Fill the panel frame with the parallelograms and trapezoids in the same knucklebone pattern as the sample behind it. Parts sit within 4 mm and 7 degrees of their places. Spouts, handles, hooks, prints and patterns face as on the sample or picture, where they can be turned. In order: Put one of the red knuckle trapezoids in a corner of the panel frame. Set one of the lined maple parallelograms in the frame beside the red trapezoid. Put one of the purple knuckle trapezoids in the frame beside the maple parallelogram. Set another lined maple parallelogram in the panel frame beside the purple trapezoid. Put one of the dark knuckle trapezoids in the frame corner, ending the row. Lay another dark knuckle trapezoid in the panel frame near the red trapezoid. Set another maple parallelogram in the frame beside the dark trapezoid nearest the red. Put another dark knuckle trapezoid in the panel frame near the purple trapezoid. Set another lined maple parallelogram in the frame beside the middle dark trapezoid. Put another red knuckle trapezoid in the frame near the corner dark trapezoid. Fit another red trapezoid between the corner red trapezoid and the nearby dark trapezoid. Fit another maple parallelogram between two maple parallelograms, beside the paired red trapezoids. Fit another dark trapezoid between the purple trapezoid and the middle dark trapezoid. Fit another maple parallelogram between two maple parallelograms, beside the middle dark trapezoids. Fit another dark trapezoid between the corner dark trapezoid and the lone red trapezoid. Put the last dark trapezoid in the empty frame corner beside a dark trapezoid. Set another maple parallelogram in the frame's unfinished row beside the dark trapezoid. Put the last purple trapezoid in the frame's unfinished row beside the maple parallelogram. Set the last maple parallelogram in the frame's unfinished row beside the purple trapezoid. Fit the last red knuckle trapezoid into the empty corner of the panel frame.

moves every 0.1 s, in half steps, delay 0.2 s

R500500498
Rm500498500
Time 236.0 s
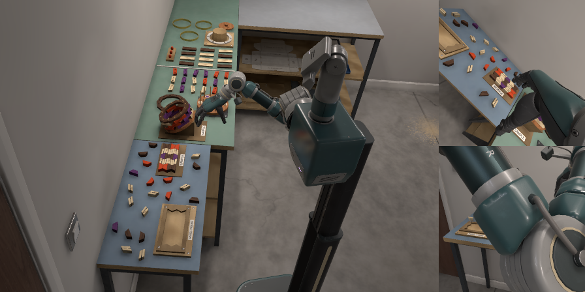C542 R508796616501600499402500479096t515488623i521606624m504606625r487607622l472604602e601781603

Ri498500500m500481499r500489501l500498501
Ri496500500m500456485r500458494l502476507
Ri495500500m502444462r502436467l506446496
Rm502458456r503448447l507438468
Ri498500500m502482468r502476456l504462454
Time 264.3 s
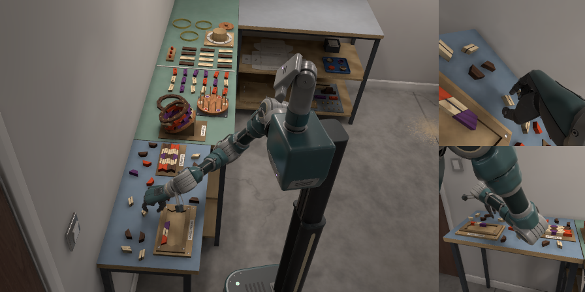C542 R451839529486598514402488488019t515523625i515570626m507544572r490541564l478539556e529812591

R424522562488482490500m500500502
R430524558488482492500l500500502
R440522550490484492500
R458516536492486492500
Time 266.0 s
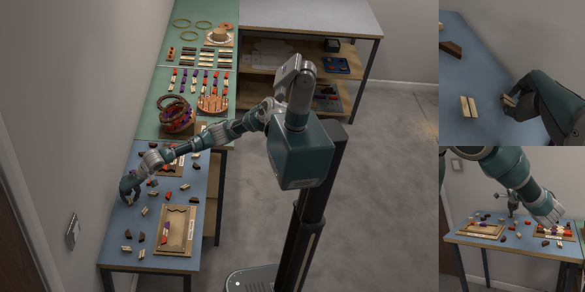C542 R427850548497600499405497468009t515529625i515563626m507543574r490541566l478539560e519800604

R504498500t500508497i501490496m500500497r500500498l501501498
R502486500t501512496i502487495r500500497
R504472498m500500497l501501497
R508456494500502502500t501514496m500500497r500500497
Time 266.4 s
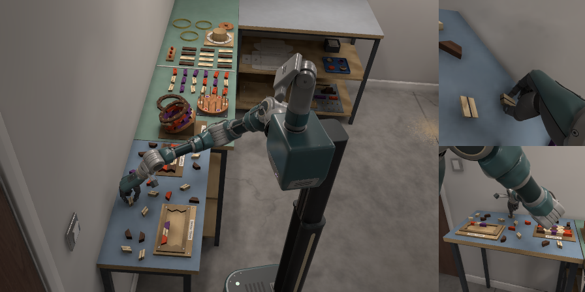C542 R427851548497600499405497468007t515530625i516560626m507543574r490541565l478539559e519800604

R518450490500506502500m500500497r500500497l501500498
R534450482500510502500t501513496m500500497l500500498
R550460470500514502500i502488496m500500497r500500497l500500498
R570478460500516502500
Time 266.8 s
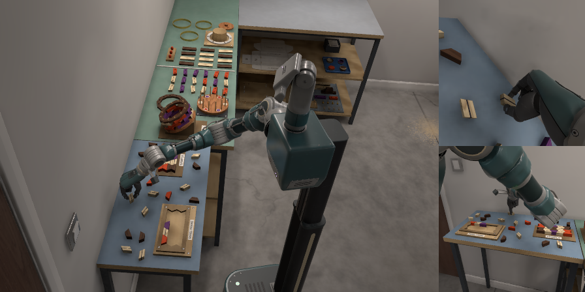C542 R428843547496600499405496470006t515530624i516559626m507544570r490541562l479540556e519799605

R582492452500518504500m500500497r500501497l500501498
R590500451500518504500
R590500451500518504500t502513497m500500497r500501498l500501498e538532482
R588504451500518502500
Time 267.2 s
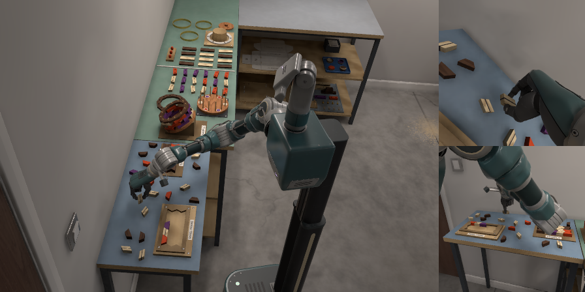C542 R440838541494600499402494480006t515531624i516559626m507544567r490541559l478540554e525804605

R584506450500518502500
R578512454500518502500m500501499r500501499l500501499
R568514462500516502500
R552516472500512502500
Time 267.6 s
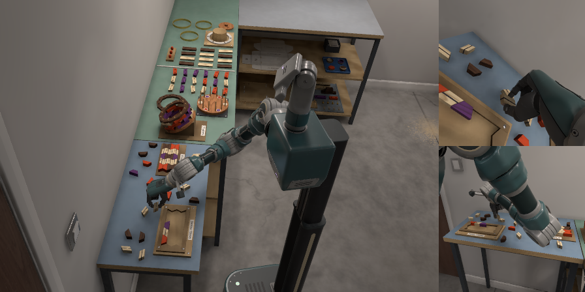C542 R458839531492600500401491493006t515531625i516559626m507544564r490542557l478541552e533811600

R534512480500508502500
R518506490
R508502494500502500500
R502500498
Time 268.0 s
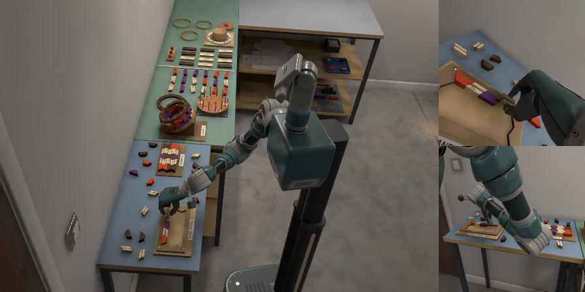C542 R468841525490599500401490502007t515531625i516559626m507545563r490542556l478542551e540815595

hold
hold
R502502500500500496500
R500508500500502494500
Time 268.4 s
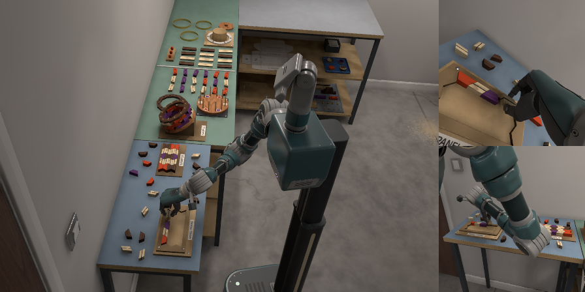C542 R469842525490599500401490503007t515531625i516559626m507545563r490542556l478542551e540816594

R500514498
R502518498
R502518496
R500514496
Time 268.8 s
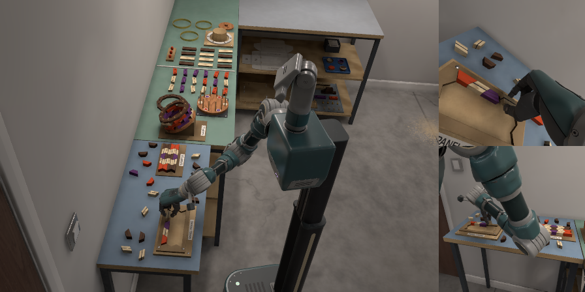C542 R469843525493600500400493504007t515531625i516559626m507545563r490542556l478542551e540816593

R500508494
R500504496
hold
hold
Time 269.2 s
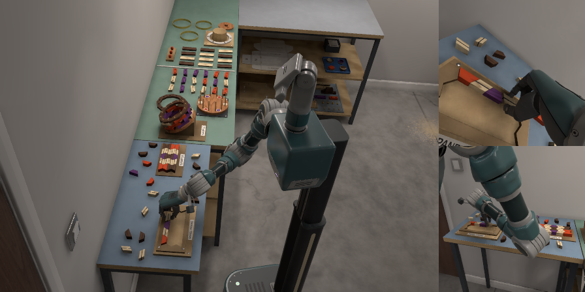C542 R468846524493600500400493504007t515531625i516559626m507545563r490542556l478542551e541816593

hold
R502502498502500502500t501507498i501494498
R504504498t499500500i500499500
R504504498500500502500t500499500i500501500
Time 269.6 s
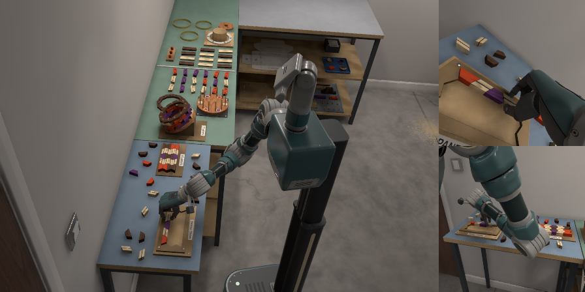C542 R468846524493600500400493504007t515530625i516559626m507545563r490542556l478542551e541816593

R502500498t500498500i500502500
R502492498i500502500
R502484500500502500500t500498500i499503500
R500474510500510500500t500493500i499509500m500500502r500499502l501498502e492496502
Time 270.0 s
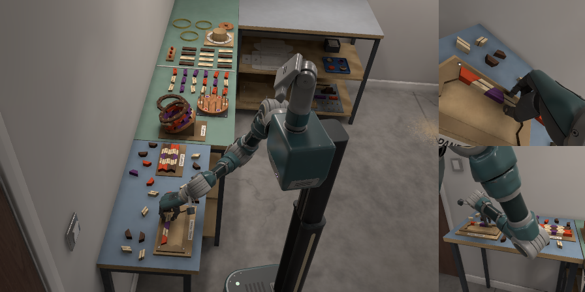C542 R468847524491600500400491504010t515528625i516561626m507545563r490542556l478542551e541817593

R494468526498518500500t500495500m500499507r500498506l500499503
R488466552498526500500m499500505l501498505
R482470578496534500500m499500503l500499503
R477482598496540500500m500499504r500500502
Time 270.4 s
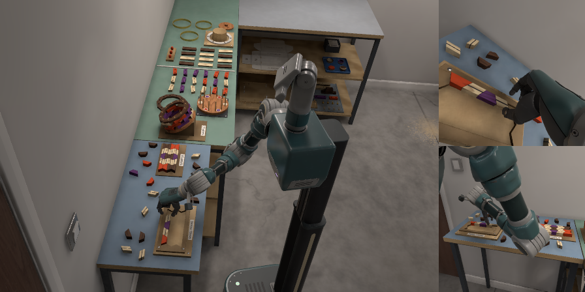C542 R468843526491600500401491511018t515523625i515569626m507544566r490541559l478541553e540816593

R475492608496542500500r500500502l500500502e512490536
R473498612496544502500m500499504r500500502e512488536
R471498614496544502500r500500502e510490532
R473498612496544502500m500501502r500500502l500500502e510492524
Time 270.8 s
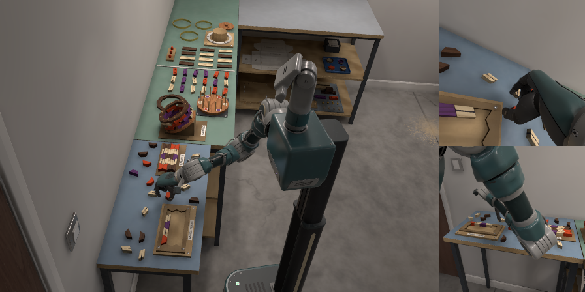C542 R462839547492600499408493539019t515523625i515571626m507543572r490540563l478540557e542815598

R473498612496546502500e506492520
R473498612498546502500e502490518
R473498612498544502500l501499501e498490516
R473498610498544504500e494492512
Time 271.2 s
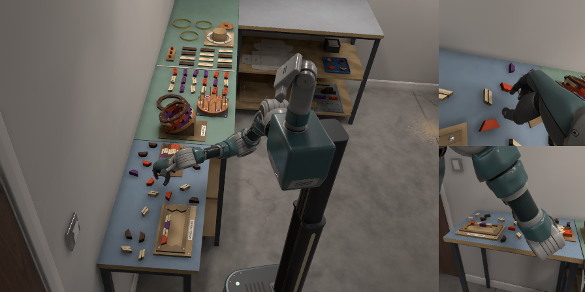C542 R456839570490600498425494566020t515523625i515571626m507544574r490540566l478540559e544813603

R473498610496544504500e490492510
R473498610496546504500e484490508
R473498612498544504500
R475504612498544504500
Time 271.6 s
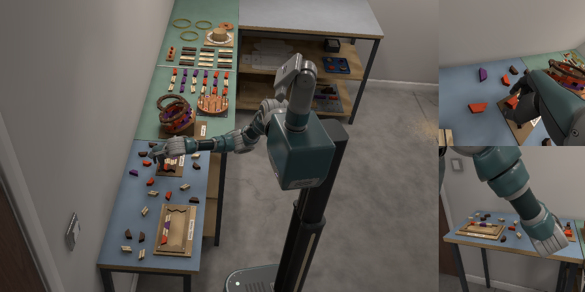C542 R450839593489599499449495586020t515523625i515571626m507544574r490540566l479539560e543811606

R475510610498544504500
R475518608498546504500
R473522604500544506500e458484500
R477524596500542506500
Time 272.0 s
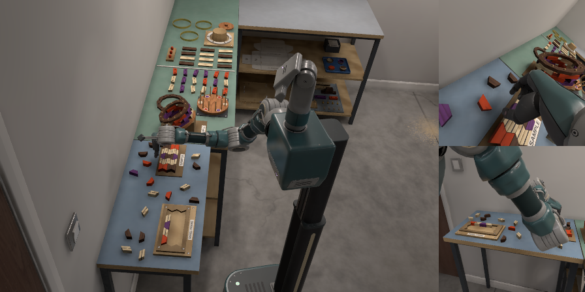C542 R444841616486599501478496597020t515523625i515571626m507544574r490540566l479539560e538809606

R482522584500540506500
R488516558500532504500
R492510536502522502500
R498504516502512502500
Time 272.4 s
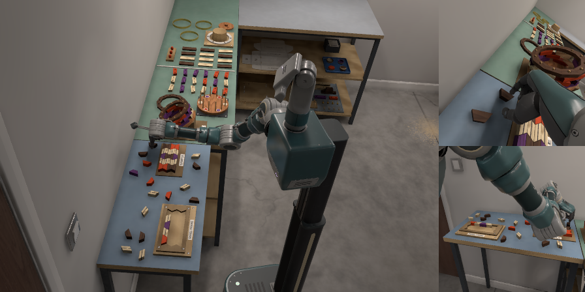C542 R439845633484599504504497600020t515523625i515571626m507544574r490540566l479539560e530806606

R502500506
hold
R502498498500500500500
hold
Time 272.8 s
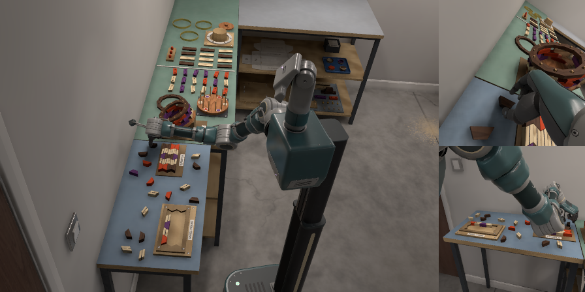C542 R438847639483598506514496599020t515523625i515571626m507544574r490540566l479539560e526805604

hold
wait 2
R504496498
hold
hold
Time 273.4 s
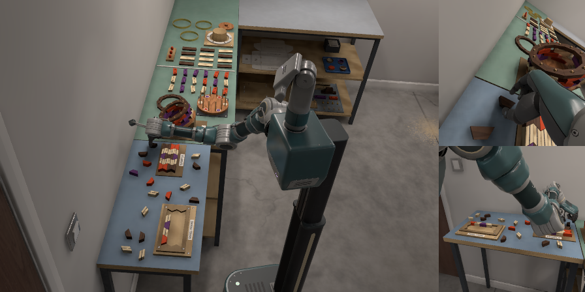C542 R438847639483598506514496599020t515523625i515571626m507544574r490540566l479539560e526805604

hold
R502510500t500506500i500493500
R502520500
R502520498t500506500i500492500
R502510498t500505500i501492500
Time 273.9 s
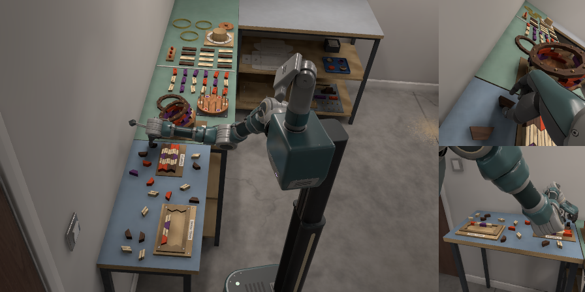C542 R438848639483598506514496599016t515525625i515568626m507544574r490540566l479539560e526805604

R504504498t500505500i501493500
Rt500505500i501492500
Rt500504499i501494498
Rt501508497i502490496m500500498r500500498l500500498
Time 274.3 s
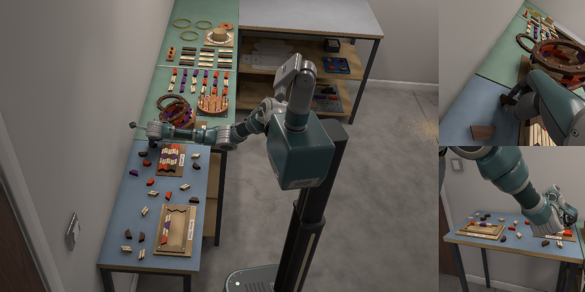C542 R438850639483598506514496599007t515530625i515561627m507544574r490540566l479539560e526805604

R502500500t501513495i502487494m500500497r500500497
R502496500i502488496l501500497
R502484498m500500497r500500497l501501497
R502470498500498500500t501512497m500500497r500500497
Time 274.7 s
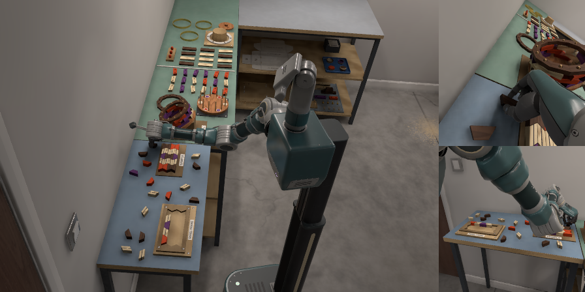C542 R438851639483598506514496599006t515530624i516559625m507544572r490540564l479539558e526805604

R504456492500494500500m500500497l500500498
R508450482500486500500m500500497r500500497l500500498
R514452460502476500500
R520460440502468500500m500500497r500501497l500501498e538508518
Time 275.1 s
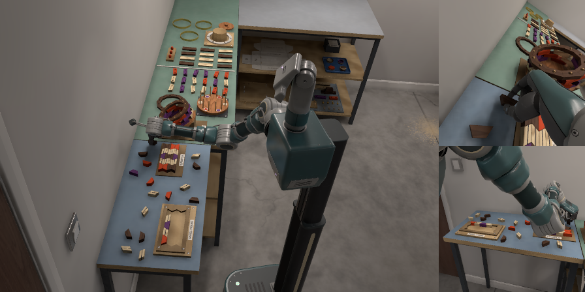C542 R438844638483598505512497599006t515530624i516559626m507544568r490540561l479540555e527805605

R524476416502460500500e546514514
R531490402502456500500t502512497m500500497l500501498e552518510
R533500392502454500500r499501498e552520504
R533498392502454500500e546514504
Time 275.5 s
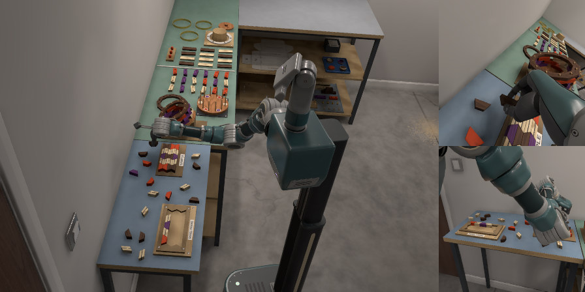C542 R441838628482598503492495600006t515530624i516559626m507544566r490541558l479540553e534807608

R531500392500454500500m500501498l500501499e542510502
R531500392500454500500r500502499e536508504
R531500392502454500500e532506504
R533500394502454502500e528506504
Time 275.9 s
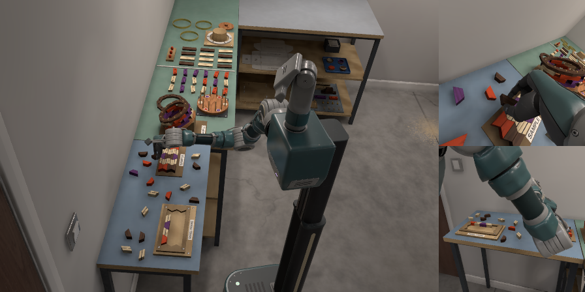C542 R448838603482598498457494590007t516531624i516559626m507545563r490542556l478541551e544810609

R533500392500454502500e524504502
R533500392500454502500e518502502
R531498392500454500500e510502500
R531500392500454500500e506502498
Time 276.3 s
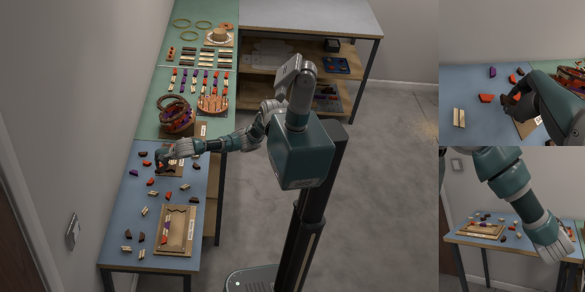C542 R455838582483598494431493572007t516531624i516559626m507545562r490543556l478542551e550811609

R531500392500454502500e502502496
R533500394500454502500e500502496
R533502394500454502500e496504494
R531506398500456502500e492502492
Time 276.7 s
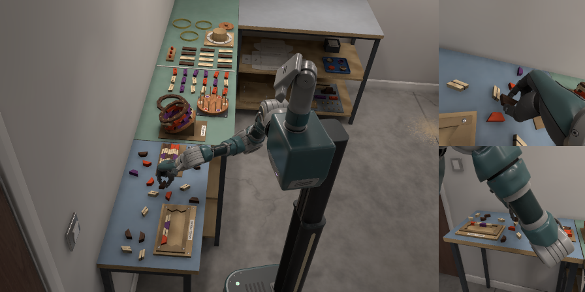C542 R461838560484598489412491547007t516531624i516559626m507545562r490543556l478542551e551812608

R527510406500458502500
R522514420500460502500
R518514440500466500500
R514512460500476500500
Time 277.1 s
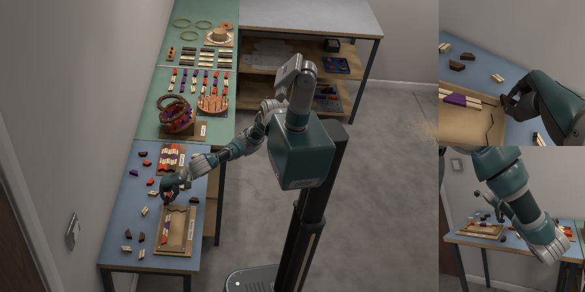C542 R467839540487598485402490518007t516531624i516559626m507545562r490543556l478542551e550813606

R508504480498488500500
hold
hold
hold
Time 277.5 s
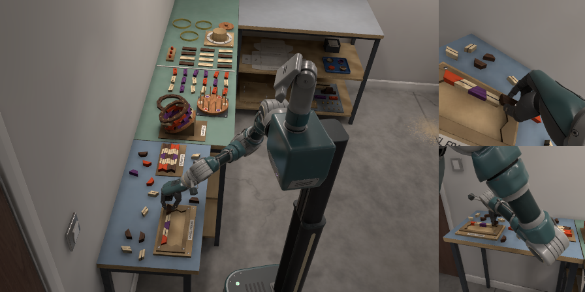C542 R469842533490598483401490504007t516531624i516559626m507545562r490543556l478542551e549813606

hold
hold
R500500500
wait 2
R502500498
hold
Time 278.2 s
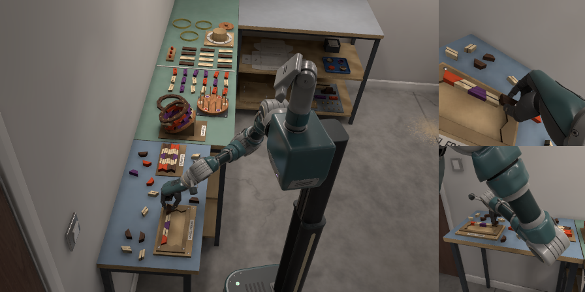C542 R469842534490598483401490504007t516531624i516559626m507545562r490543556l478542551e549813606

hold
R502502498502502500500
R504504498502504500500
R504508498502504500500
R504510498
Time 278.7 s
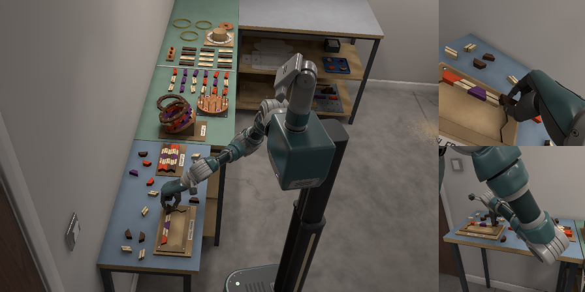C542 R468842534490598484401490505007t516531624i516559626m507545562r490543556l478542551e549813606

R504510496
R506508494
R506510494
R504512496
